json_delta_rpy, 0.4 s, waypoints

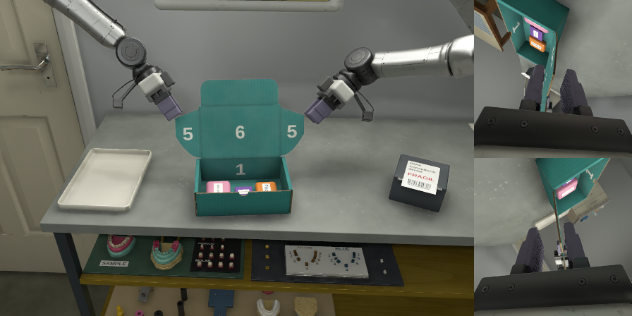R 208 -165 165, -37 68 -63, -91 -13 40, 30. L 171 191 184, -27 -57 -77, 92 8 -39, 26. Base. Camera -780 -22 704, 82 5 -57, 5 -100 0

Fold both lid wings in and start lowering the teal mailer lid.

{"right": {"position": {"x": -19.7, "y": 23.3, "z": -18.6}, "rotation": {"roll": -0.2, "pitch": -0.2, "yaw": -0.4}, "grip": 0.25}, "left": {"position": {"x": -10.9, "y": -21.1, "z": -29.4}, "rotation": {"roll": 0.0, "pitch": 0.5, "yaw": 0.8}, "grip": 0.12}, "base": {"forward": 0.0, "left": 0.2, "turn_left": 0.0}}
